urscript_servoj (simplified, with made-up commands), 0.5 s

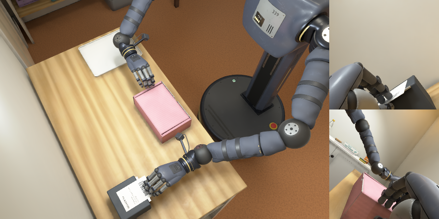R joints 79 39 -113 62 10 65 60, 569 -119 851, 0 69 -73, -2 73 69, 21, tips 15 29 125, 21 64 125, 4 65 126, -12 65 121, -27 67 109. L joints 72 35 -106 65 -41 -44 137, 791 254 860, 81 1 -58, -58 -1 -81, 4, tips 15 -35 125, 21 -54 126, 3 -55 126, -13 -54 122, -28 -54 110. Torso joints 634. Base. Camera 865 504 1891, -24 -41 -88, -85 52 -1
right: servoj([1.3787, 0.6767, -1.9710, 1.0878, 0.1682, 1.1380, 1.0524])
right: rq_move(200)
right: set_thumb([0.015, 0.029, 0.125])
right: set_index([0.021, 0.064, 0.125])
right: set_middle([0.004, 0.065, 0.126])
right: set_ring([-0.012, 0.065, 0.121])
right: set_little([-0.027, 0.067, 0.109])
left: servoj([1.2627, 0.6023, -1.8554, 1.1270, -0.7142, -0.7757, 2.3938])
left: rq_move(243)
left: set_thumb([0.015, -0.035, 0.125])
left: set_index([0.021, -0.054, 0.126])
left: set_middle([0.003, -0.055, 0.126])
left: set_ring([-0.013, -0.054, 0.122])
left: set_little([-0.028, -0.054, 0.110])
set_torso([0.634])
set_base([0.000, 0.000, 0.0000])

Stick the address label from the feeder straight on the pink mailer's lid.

right: servoj([1.3735, 0.6662, -1.9804, 1.0744, 0.1619, 1.1283, 1.0608])
right: rq_move(241)
right: set_thumb([0.015, 0.029, 0.124])
right: set_middle([0.004, 0.055, 0.123])
left: servoj([1.2737, 0.6116, -1.8504, 1.1450, -0.6960, -0.7704, 2.3713])
left: rq_move(255)
left: set_thumb([0.016, -0.047, 0.121])
left: set_index([0.020, -0.048, 0.124])
left: set_middle([0.004, -0.050, 0.124])
left: set_ring([-0.012, -0.047, 0.121])
left: set_little([-0.028, -0.050, 0.109])
set_base([0.000, 0.000, -0.0003])
